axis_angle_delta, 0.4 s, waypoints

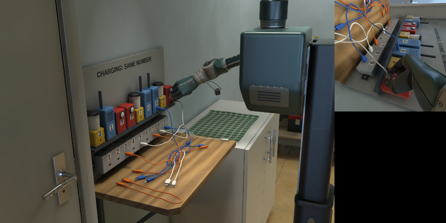R 568 -430 180, 77 -7 -63, 9 100 0, 0, tips 15 36 123, 17 57 125, 6 45 63, -10 43 56, -22 42 51. Base. Camera -146 1043 625, 43 -85 -29, -90 -44 -3

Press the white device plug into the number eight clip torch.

position: 0.8 -0.4 0.2; rotation: -0.30 -0.56 -0.77 0.8; thumb: 0.5 3.3 -1.6; index: 0.6 -3.6 -2.0; middle: 0.0 0.0 0.0; ring: 0.0 0.0 0.0; little: 0.0 0.0 0.0
